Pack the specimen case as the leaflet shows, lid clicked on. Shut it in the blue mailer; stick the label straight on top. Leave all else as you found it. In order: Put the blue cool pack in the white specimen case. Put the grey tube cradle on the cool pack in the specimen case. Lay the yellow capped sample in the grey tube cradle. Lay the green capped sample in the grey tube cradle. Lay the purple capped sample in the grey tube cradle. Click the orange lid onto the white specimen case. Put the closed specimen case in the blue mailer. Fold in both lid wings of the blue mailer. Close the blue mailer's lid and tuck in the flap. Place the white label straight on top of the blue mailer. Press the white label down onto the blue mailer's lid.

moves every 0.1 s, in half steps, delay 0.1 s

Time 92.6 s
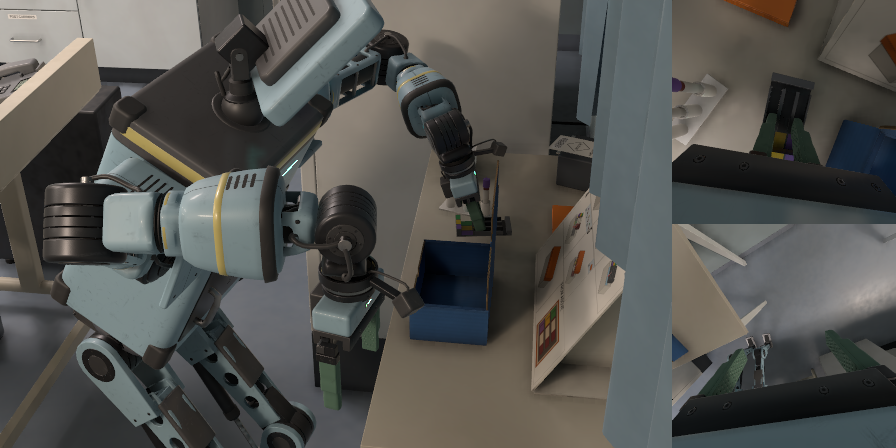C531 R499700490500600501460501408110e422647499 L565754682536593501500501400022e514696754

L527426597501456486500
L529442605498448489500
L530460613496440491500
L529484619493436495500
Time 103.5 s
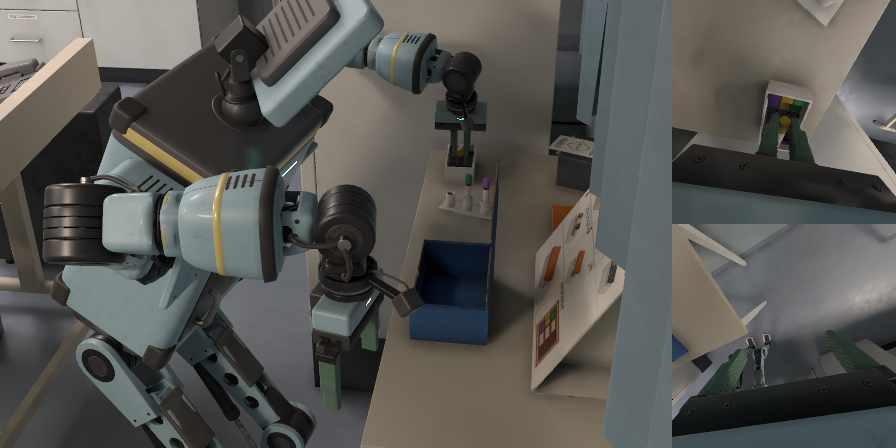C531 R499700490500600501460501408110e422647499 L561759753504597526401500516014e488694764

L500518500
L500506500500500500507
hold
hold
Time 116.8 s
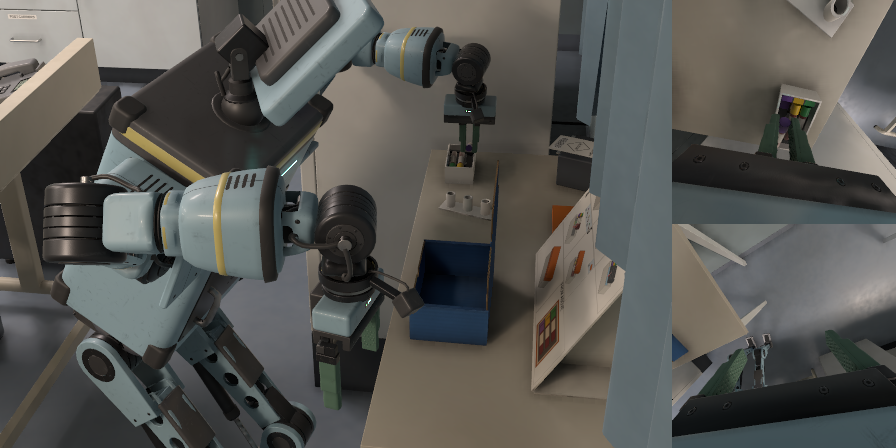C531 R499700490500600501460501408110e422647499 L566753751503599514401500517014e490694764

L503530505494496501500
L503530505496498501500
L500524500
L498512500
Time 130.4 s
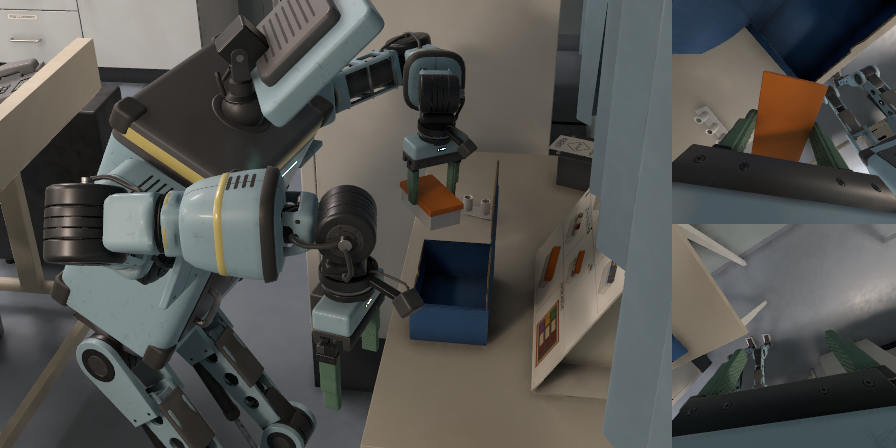C531 R499700490500600501460500408110e422647499 L537735659497600503404498474070e538693731

L472502411494566497500
L478500433496550497500
L488500465498528500500
L496500489
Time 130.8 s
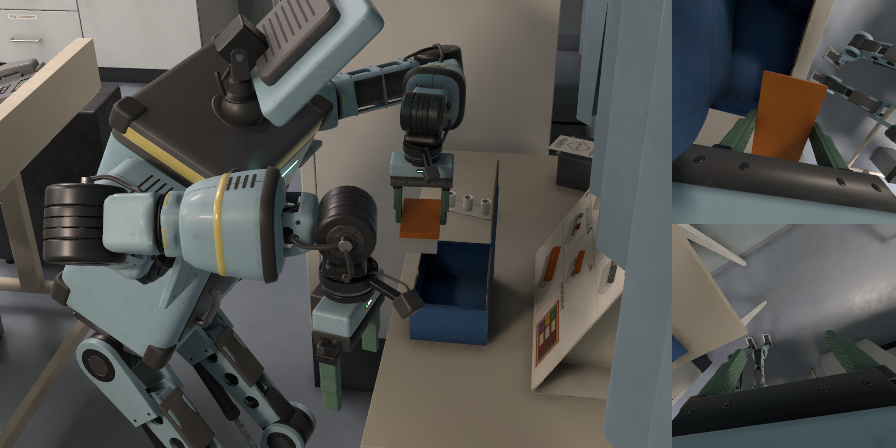C531 R499700490500600501460500408110e422647499 L531735641500600501402500518070e547693715

hold
hold
hold
L525502474500498498500
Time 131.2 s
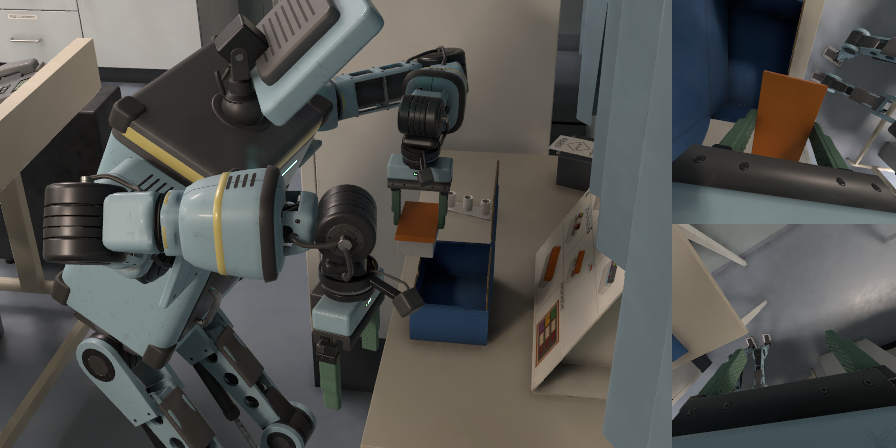C531 R499700490500600501460501408110e422647499 L531736641500600500402500520070e547693715

L548508448
L557518435502498500500
L556530437502498498500e517510442
L537556456500498498500e509520461
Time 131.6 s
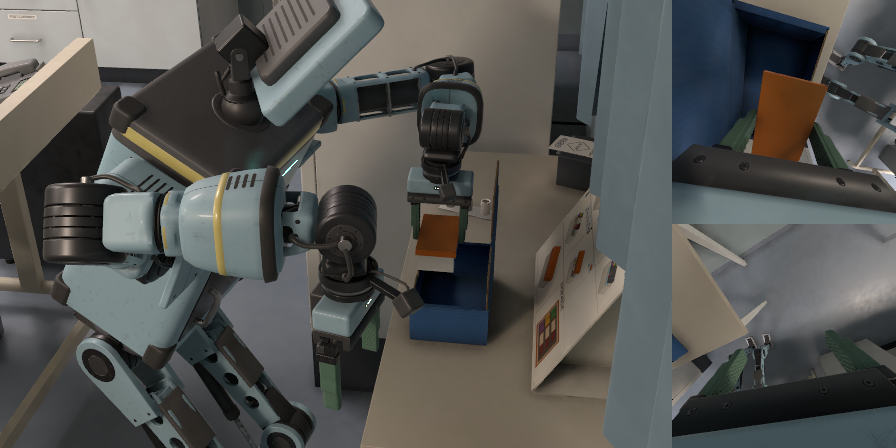C531 R499700490500600501460500408110e422647499 L542740628500600502402500518070e551695703

L514576478e503534484
L504580491e499540492
L501572494e498536498
L501556496e498526500
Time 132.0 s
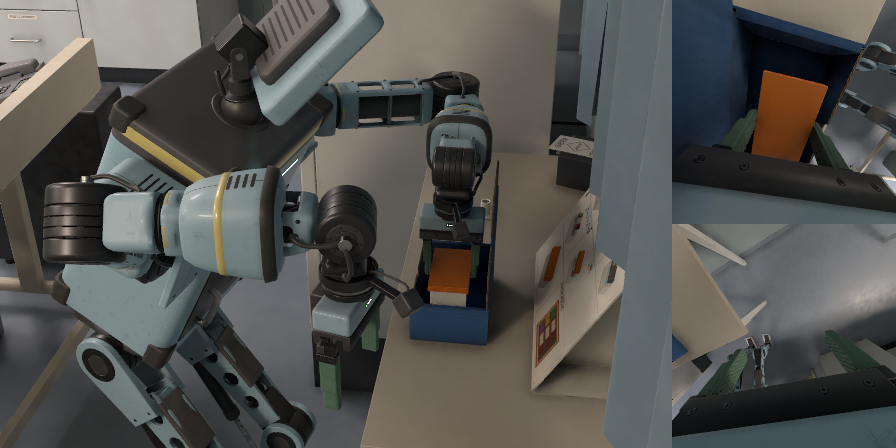C531 R499700490500600501460500408110e422647499 L544756625501600501402500518070e551703701

L500540500
L500520500
L500506502500500500510
L500500500500500500506
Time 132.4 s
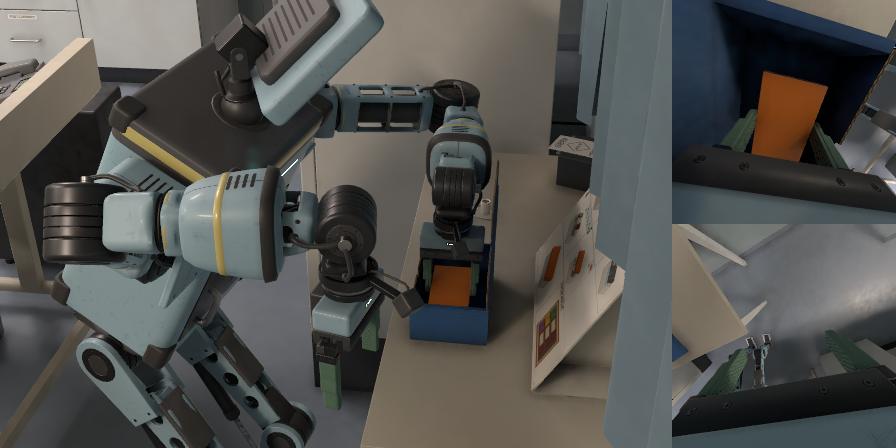C531 R499700490500600501460501408110e422647499 L544762625501600501402500518080e551705701

hold
hold
hold
hold
hold
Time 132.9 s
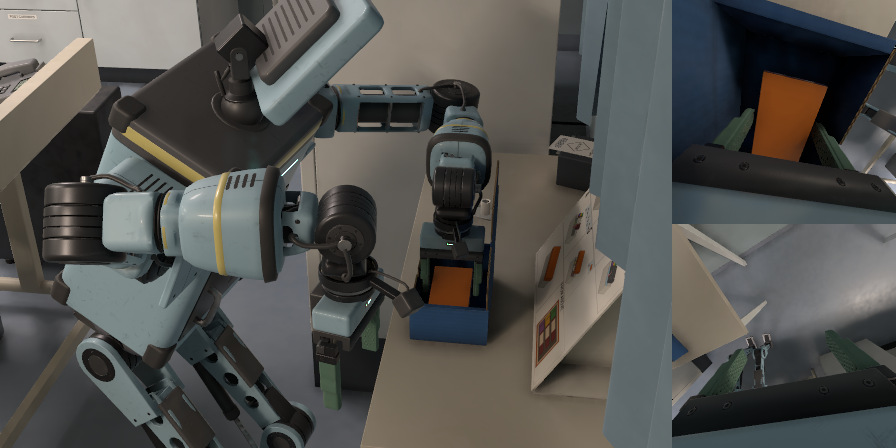C531 R499700490500600501460501408110e422647499 L544762625501600501402500518076e551705701

hold
hold
L500476502
L498448502
L496428501
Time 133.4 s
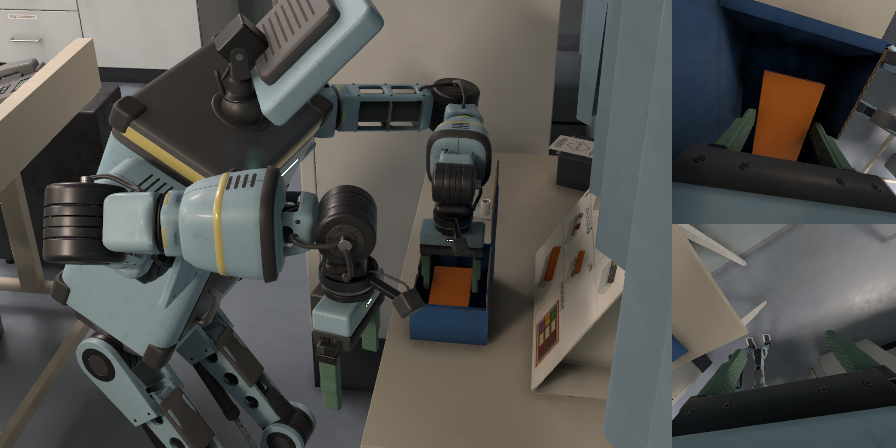C531 R499700490500600501460501408110e422647499 L544757625501600501402501518076e551703701

L494420501
L496430499
L500448500
L502472500
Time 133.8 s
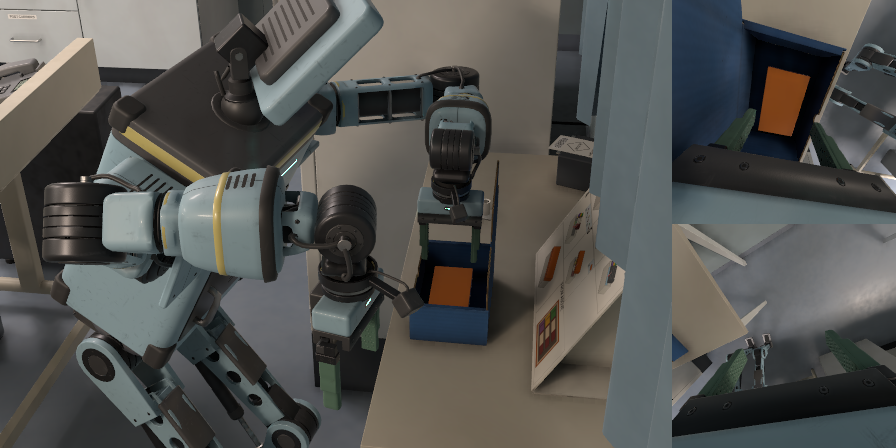C531 R499700490500600501460501408110e422647499 L543742625501600501402501518076e551696700

hold
hold
hold
B497501504
B488505517
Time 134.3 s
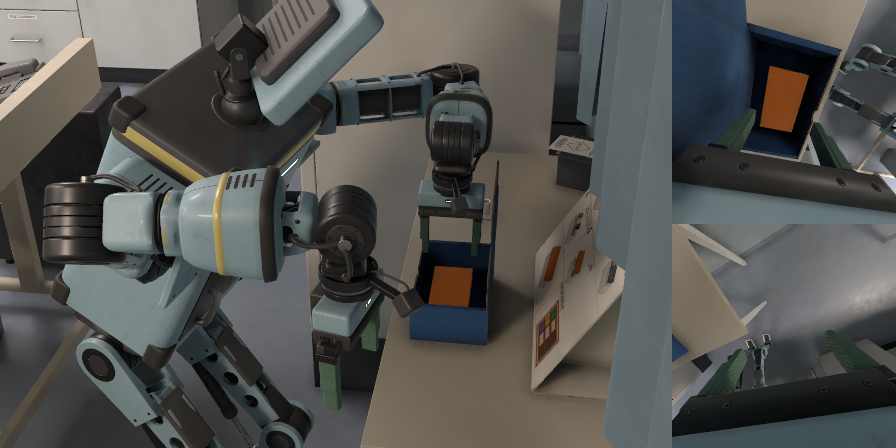C531 R499700490500600501460501408110e423647500 L543741626500600501401500517076e551696701

B475510535
B464514550
B456517560
B453518564
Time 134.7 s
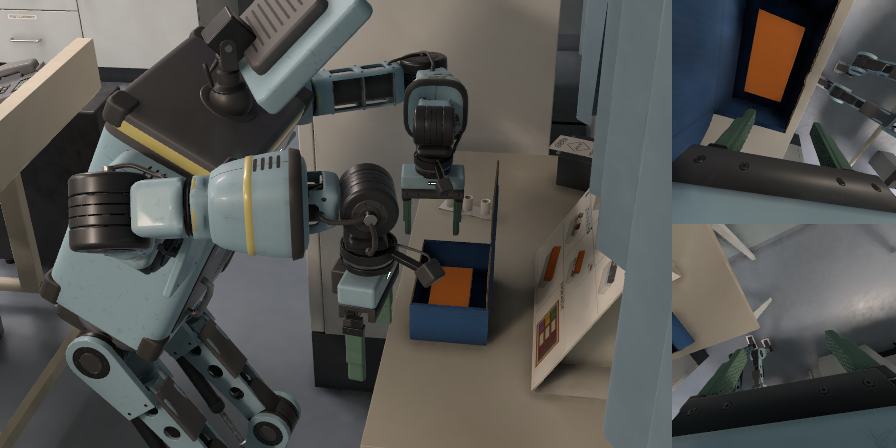C531 R507700512499600501474501404110e430647510 L532741652500600502400500503076e529696727

B455516561
B462514553
B472511540
B484506523
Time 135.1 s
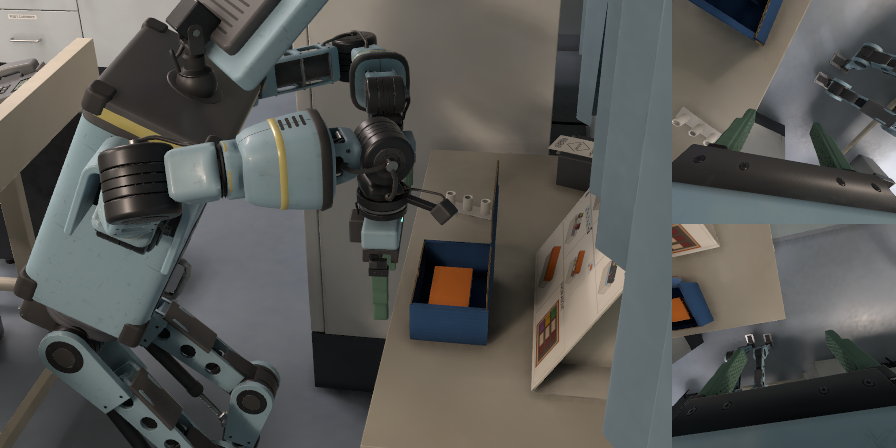C531 R511699538500600500490500401110e436647524 L513740681500600501401501487076e499696755

hold
hold
hold
hold
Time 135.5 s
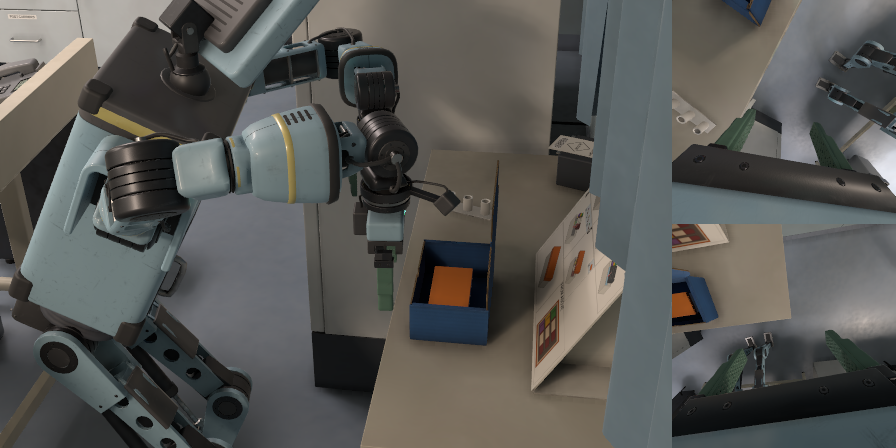C531 R512700539499600501491501400110e436647525 L513741682500600502401500486076e496696756

hold
hold
hold
hold
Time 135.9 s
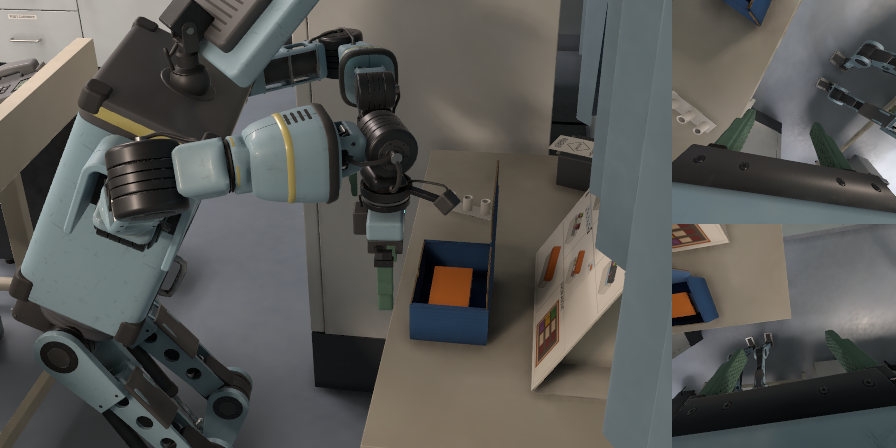C531 R512700540499600501491501400110e436647525 L512741682500600502401500486076e496696756

hold
hold
hold
R498498495
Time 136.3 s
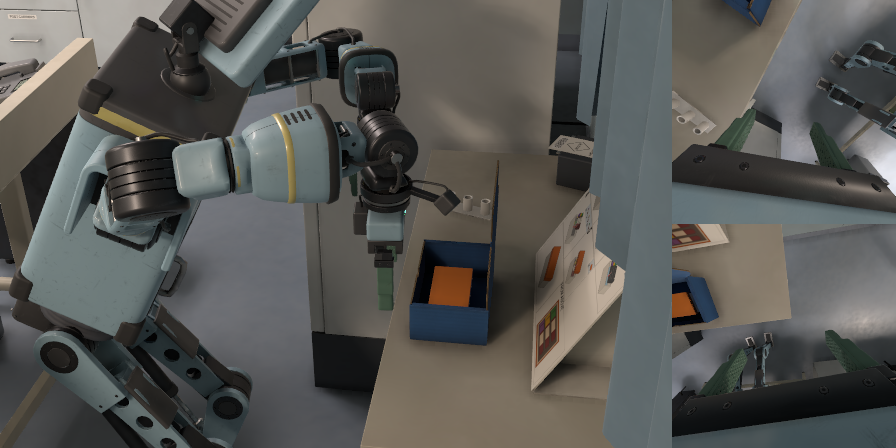C531 R512700540499600501491501400110e436647525 L512741682500600501401500486076e496696756

R497496489501502498500
R493496485502504496500
R490496481503504495500e480502491
R488494475503506495500e475502491
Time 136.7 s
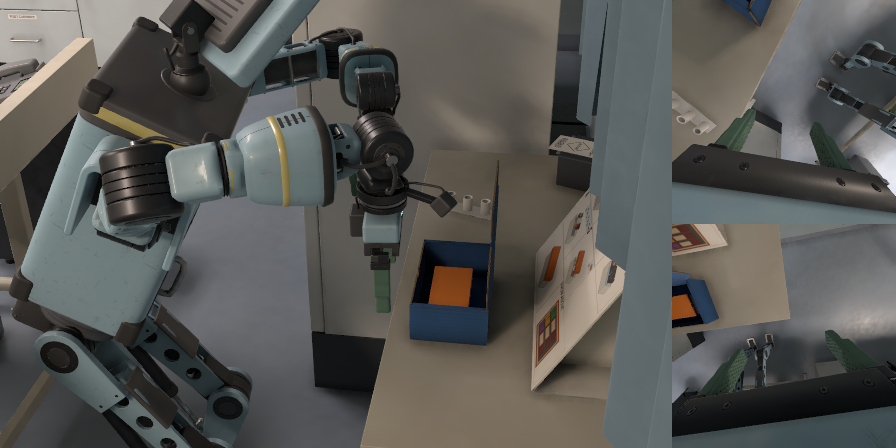C531 R510699537502600502489502401110e433648523 L512741682500600501401500486076e496696756

R488492473504506493500e473506487
R486494467504506493500e469510485
R483494465505506491500e466512483
R481496464505508491500e462516482
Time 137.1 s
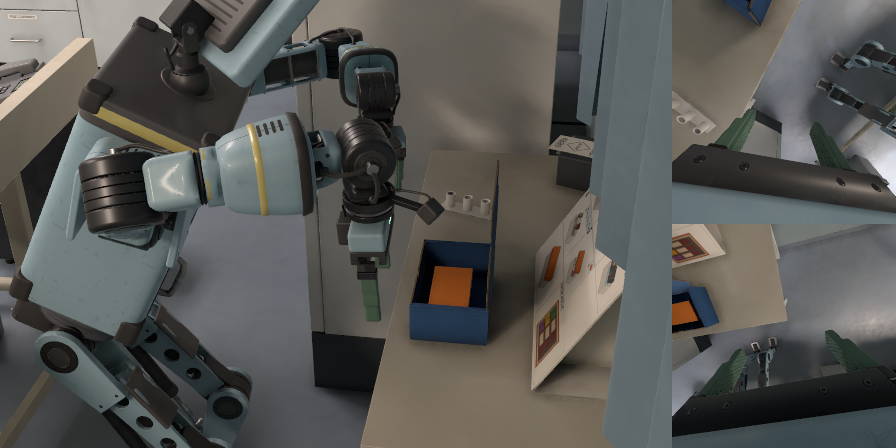C531 R507697530508600505484506401110e426650520 L512741682500600501401500486076e496696756

R479496463508508490500e460520481
R477500462508508489500e459526480
R479504463508508489500e459530480
R480506466511506488500e461534479
